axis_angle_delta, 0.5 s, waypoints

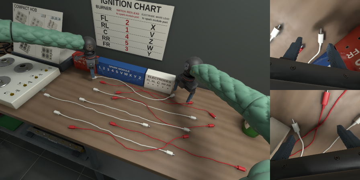R 895 -430 76, 0 0 -100, -67 -74 0, 101. L 907 171 64, -1 0 -100, 89 46 0, 60. Base. Camera 231 -292 663, 71 16 -69, 29 -96 7

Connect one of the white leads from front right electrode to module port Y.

right position: 0.0 0.0 0.0
left position: 0.1 0.0 -5.1; rotation: -0.47 -0.88 0.00 0.6
base: 0.0 0.0 0.0
